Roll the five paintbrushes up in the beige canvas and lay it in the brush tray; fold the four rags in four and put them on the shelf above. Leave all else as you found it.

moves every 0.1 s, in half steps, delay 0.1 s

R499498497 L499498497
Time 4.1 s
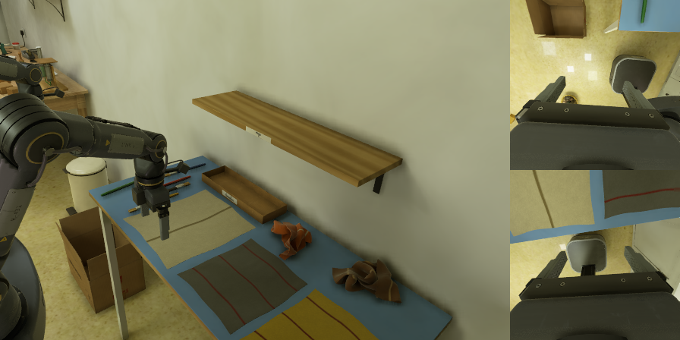C528 R442657448500600500561500421110e415563383 L321647549500600500561500421110e297559481

B504500501
B516501503
B531501507
B545502509
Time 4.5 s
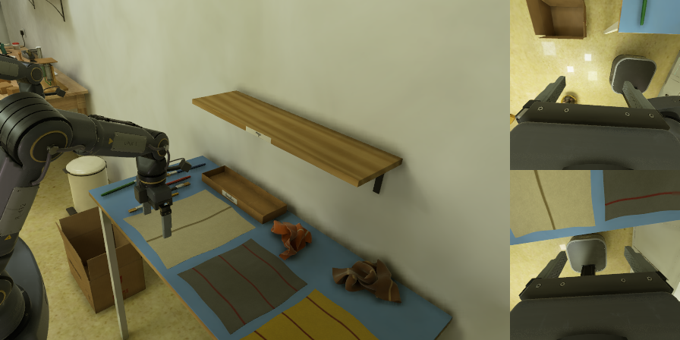C528 R445656451500600500562500421110e417563386 L322647551500600500562500421110e298559483

B555502511
B559502512
B558502513
B551502511
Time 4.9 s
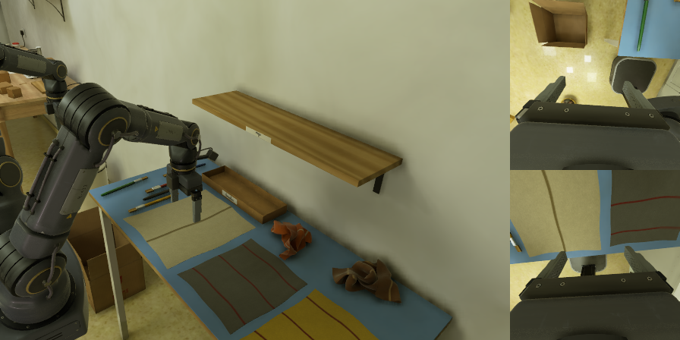C528 R462657470500600500564500423110e434563402 L336647567500600500564500423110e312559496

B540502508
R494496494 B528501506
B513500503
hold
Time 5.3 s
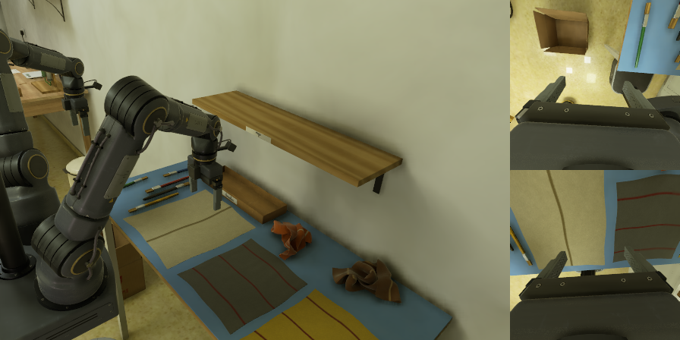C528 R472657484500600500566500425110e447563416 L344647577500600500566500425110e323559506

hold
hold
hold
hold
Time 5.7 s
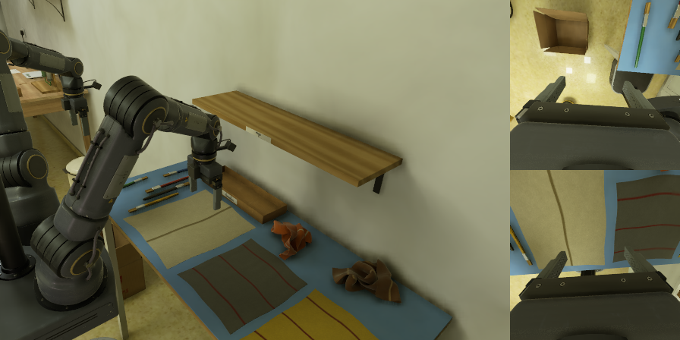C528 R471657483500600500566500425110e448563417 L344647576500600500566500425110e324559507

hold
hold
R502504480500486500495 L526510482500500500493
R504508463500472500489 L553522468500500500485
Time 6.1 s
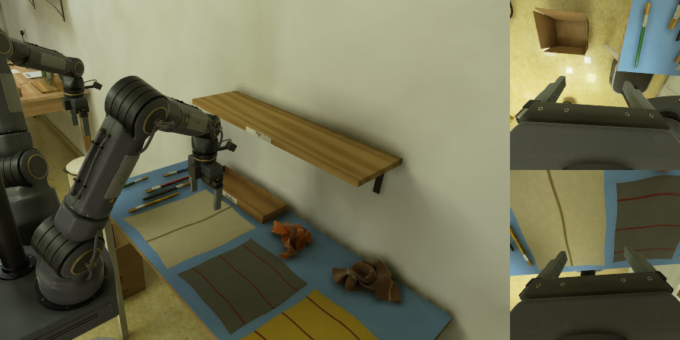C528 R472657483500600500567500426110e448563417 L344647576500600500566500425110e324559507

R507510456500466500500 L564526460
R507510456500466500484 L562524459500500500478
R507512456500466500500 L564526460
R505512455500466500494 L564526460501500498483
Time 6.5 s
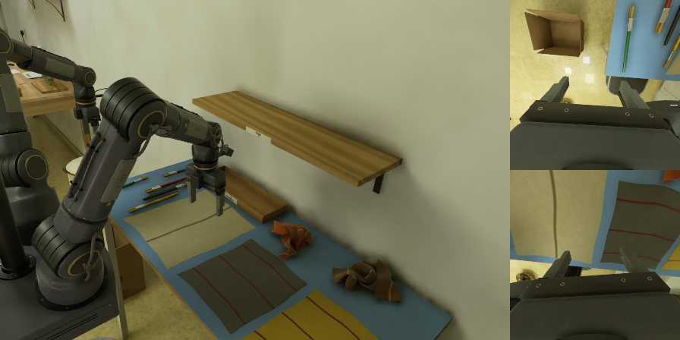C528 R473659474500600500583500444094e448562411 L357653568499600500566500425090e325559507

R505510455500466500500 L563524462
R504510456500466500495 L563524462500500500492
R507510456500464500500 L564526460
R506510457500466500494 L563526462500500500493
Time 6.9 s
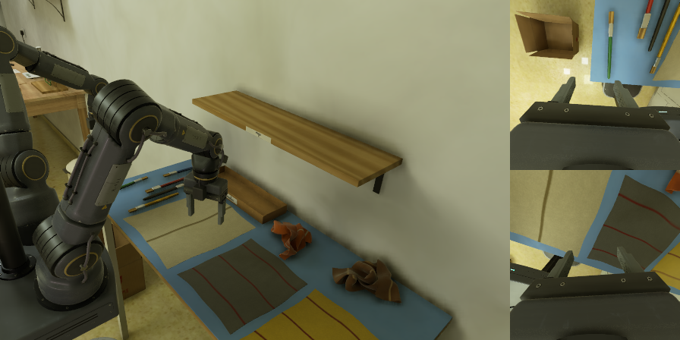C528 R474661466500600500593500464083e447562405 L369658562499600500566500425072e326559510

R506510457500466500500 L561526461
R504510456500466500495 L563526462499498497492
R507510456500466500500 L563526462
R506510457500466500494 L560524463500500500493
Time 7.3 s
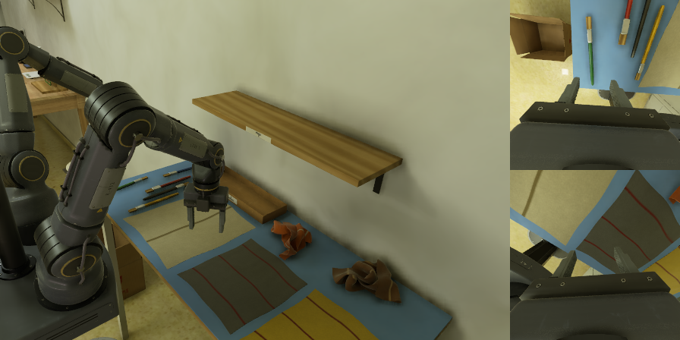C528 R476664456500600500600500492072e446561399 L385665553500600500567500426057e331561516

R506510457500466500500 L561524461
R504510456500466500495 L563526462501500498492
R504510456500466500500 L563526462
R506510457500466500494 L563526462498500499493
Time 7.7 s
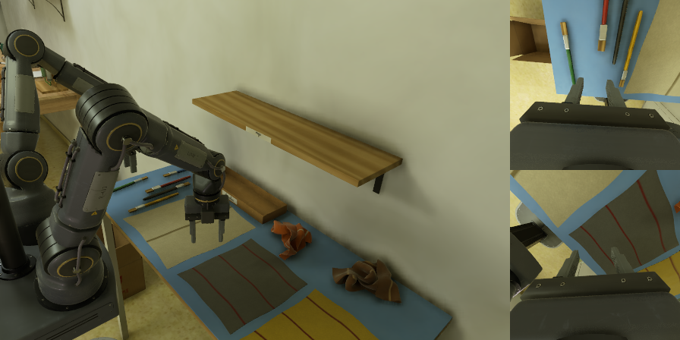C528 R477667447500600500598500518061e444561395 L398670545500600500567500425042e339563522

R506510457500466500500 L560526463
R505510455500466500495 L563526462500500500493
R504510456501466498500 L560524463
R504510461501468498500 L557524463501500498500e555522517
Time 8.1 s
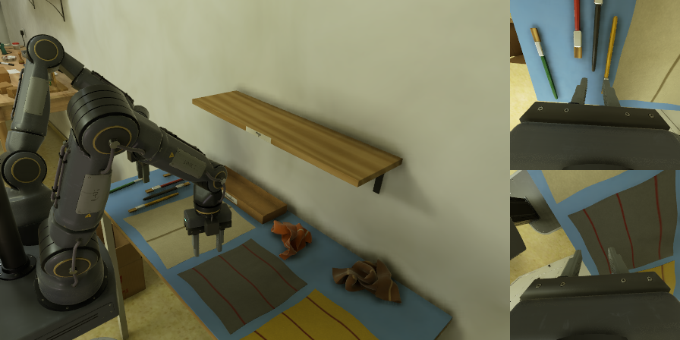C528 R478669438499600500591500541050e442560391 L412676537499600500567500425028e351567527

R502506476500480500500 L535514478
L512504491
R497498496
hold
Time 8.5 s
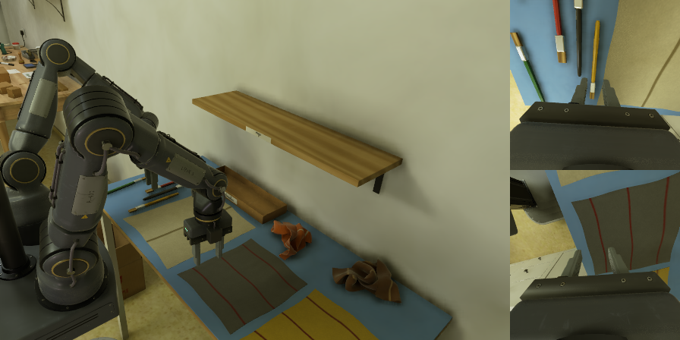C528 R479670434500600501585500552050e440560389 L418679533500600500567500425028e358570529

hold
hold
L497498501
hold
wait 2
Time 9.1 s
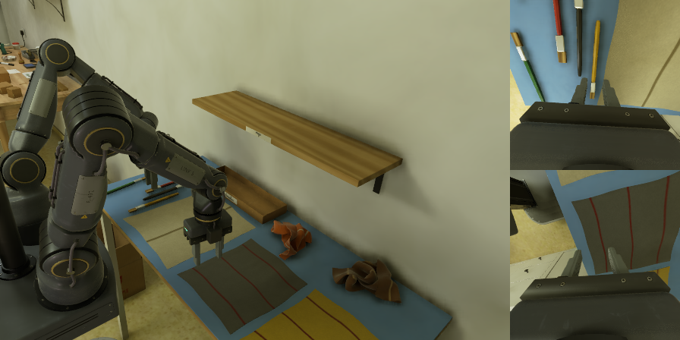C528 R479670434500600500585500552050e440560389 L418679533500600500567500425028e358570529

L497530501
L497560501
L497568501
L498556499
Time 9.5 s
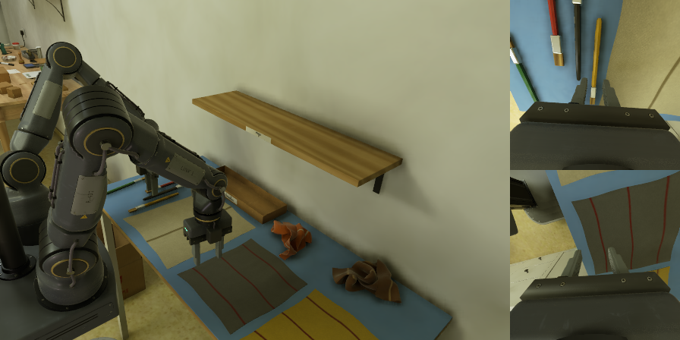C528 R479670434500600500585500552050e440560389 L418687534500600500567500425028e362572531

L497544498
L498534499
L498522499
L498514499
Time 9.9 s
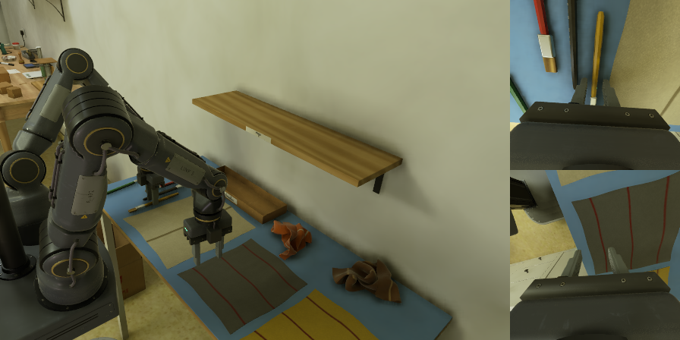C528 R479670434500600500585500552050e440560389 L418696534500600500567500425028e368576533

L498508499
hold
hold
L498498499500498500472
hold
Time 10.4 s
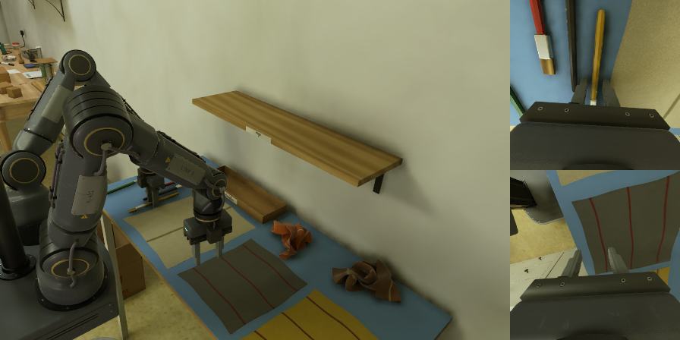C528 R479670434500600500585500552050e440560389 L418698534500600500567500425028e369578534

hold
hold
hold
hold
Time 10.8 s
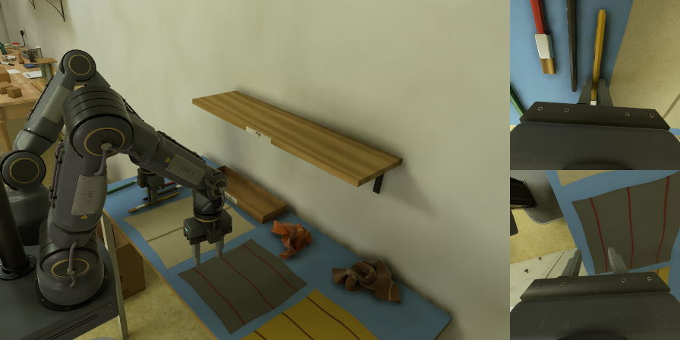C528 R479670434500600500585500552050e440560389 L418697534500600500567500426011e369577534

hold
hold
L498476499500504500500
L499456497500508500500
L500452496500510500500
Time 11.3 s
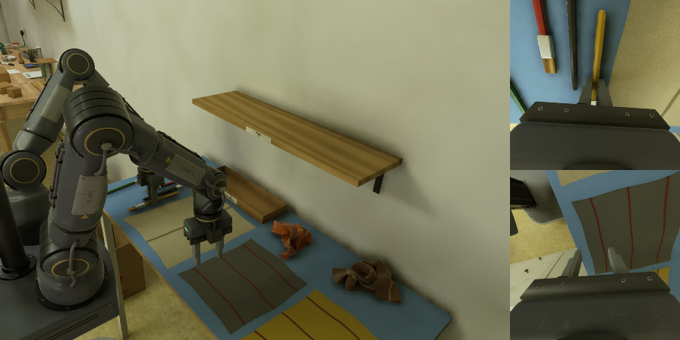C528 R479670434500600500585500552050e440560389 L418694534500600500566500425011e368577534

L501460494500510500500
L505468491500520500500
L505476487500532500500
L510480478500538500500
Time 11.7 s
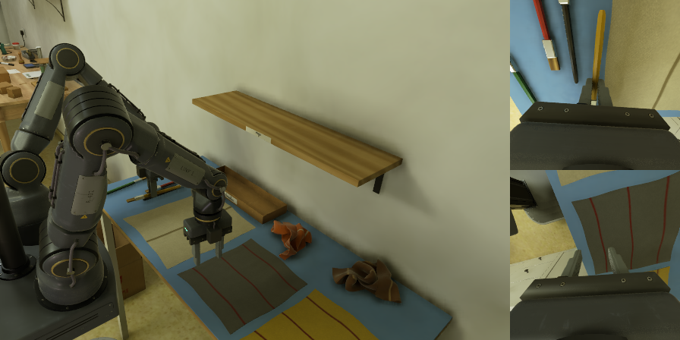C528 R479670434500600500585500552050e440560389 L419687532500600500556500417011e363573531

L512482470500540500500
L516484463500542500500
L518486460500540500500
L520488456500538500500e512506502
